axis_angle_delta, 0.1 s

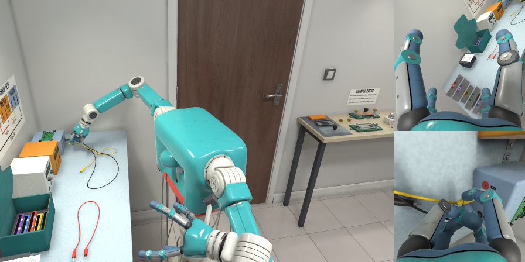R 440 -634 53, 48 -12 -87, 42 -84 35, 0, tips 0 18 95, 14 0 120, 0 14 121, 19 0 71. L 341 472 395, 58 -80 -15, -79 -60 13, 126, tips 0 73 123, 73 0 123, 0 -73 123, -73 0 123. Base. Camera 513 950 914, -41 -78 -46, -89 45 4

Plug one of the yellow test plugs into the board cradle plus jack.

right position: 1.0 0.5 -1.1; rotation: 0.57 -0.80 -0.15 0.4; gripper: 0.0; thumb: 0.0 0.5 -1.0; index: -2.1 0.0 -1.4; middle: 0.0 -2.1 -1.4; ring: -0.2 0.0 0.8
left position: 0.0 0.0 0.0
base: 0.0 0.0 0.0
